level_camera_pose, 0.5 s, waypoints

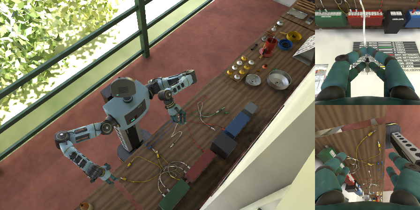R -372 1457 386, 21 96 16, -58 -1 81, 88, tips 19 -52 131, 19 52 131, -19 52 131, -19 -52 131. L 100 1315 690, 48 75 -46, 70 -2 71, 0, tips 19 5 132, 19 -8 132, -19 -10 130, -19 11 131. Base. Camera 2594, -4 85 53, 100 5 0
R407864346521596516442499581088t500500500i500500500m500500500r500500500 L525829422548575454570498571000t500500500i500500500m500500500r500500500 B500500500

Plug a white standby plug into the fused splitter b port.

Rm500501500 L514870409514598486571500571000t500480489i500530481m500526486r500474485
